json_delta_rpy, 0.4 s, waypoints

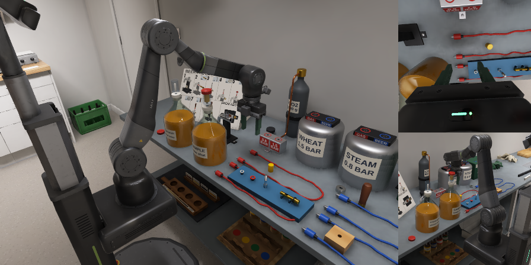R 539 -157 171, -1 0 -100, 8 -100 0, 61. Base. Camera -176 -815 714, 49 72 -49, 80 -60 -7

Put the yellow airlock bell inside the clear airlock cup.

{"arm": {"position": {"x": 15.9, "y": -95.7, "z": -95.9}, "rotation": {"roll": -0.3, "pitch": -0.1, "yaw": -1.5}}, "base": {"forward": -0.2, "left": 0.2, "turn_left": 0.0}}
